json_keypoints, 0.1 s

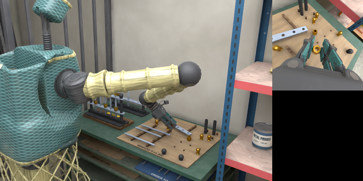R 622 -382 126, 42 -56 -71, -80 -60 -1, 27. Base. Camera -709 -1331 915, 69 65 -33, 69 -73 0
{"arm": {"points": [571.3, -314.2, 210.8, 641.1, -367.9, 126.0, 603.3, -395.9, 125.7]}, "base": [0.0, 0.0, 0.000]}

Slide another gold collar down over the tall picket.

{"arm": {"points": [584.6, -271.7, 235.4, 646.2, -330.6, 150.3, 630.5, -343.4, 150.2]}, "base": [0.1, 0.0, 0.000]}
